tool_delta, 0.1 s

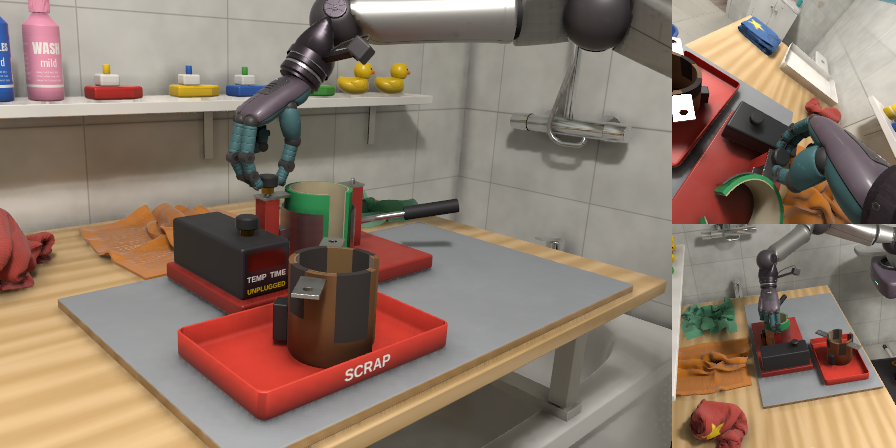R -85 166 831, 1 100 1, -84 1 -54, 22, tips 14 28 124, 23 66 125, 6 64 125, -10 40 63, -21 39 57. Camera 324, 1 26 96, 100 -4 0

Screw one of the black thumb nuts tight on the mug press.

R502500500499501562485t503514497i499493499m499493497r500500498l501501498
